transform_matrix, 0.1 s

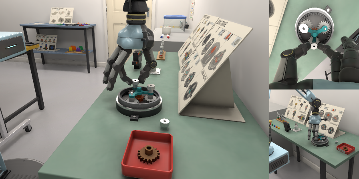R 634 79 86, 0 0 -100, -90 -43 1, 19, tips 0 -23 175, 30 95 176, 0 20 177, -30 94 176. Camera 681 -533 313, -7 91 -40, 100 8 1
matrix: 0.431 -0.902 -0.005 0.634 -0.902 -0.431 -0.005 0.079 0.002 0.006 -1.000 0.086; gripper: 0.019; thumb: 0.000 -0.023 0.175; index: 0.030 0.095 0.176; middle: 0.000 0.020 0.177; ring: -0.030 0.094 0.176

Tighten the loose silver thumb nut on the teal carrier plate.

matrix: 0.435 -0.900 -0.006 0.633 -0.900 -0.435 -0.005 0.079 0.001 0.008 -1.000 0.085; gripper: 0.004; thumb: 0.000 -0.009 0.170; index: 0.030 0.094 0.176; middle: 0.000 -0.002 0.168
